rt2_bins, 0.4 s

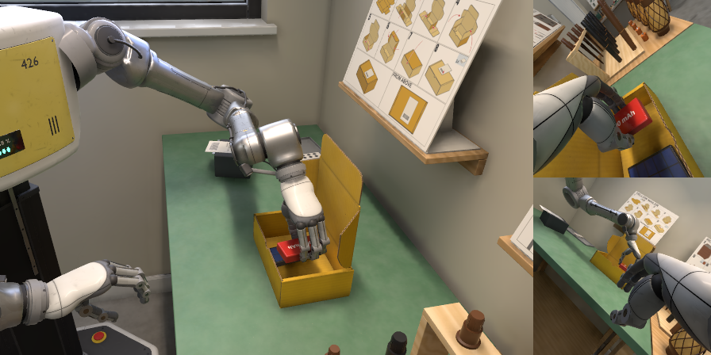R 385 -64 900, 25 47 -85, 39 75 53, 45, tips 14 20 134, 25 81 136, 6 81 135, -12 81 131. L 596 238 895, 10 7 -99, -76 65 -3, 45, tips 13 -17 134, 25 -78 135, 7 -79 135, -11 -79 131. Base. Camera 853 -452 1495, -38 77 -51, 89 46 3

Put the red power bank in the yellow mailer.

0 128 128 128 128 128 128 145 128 128 128 128 128 128 128 128 128 128 128 128 131 128 79 128 128 128 182 128 128 128 128 128 128 128 128 128 128 128 128 128 128 128
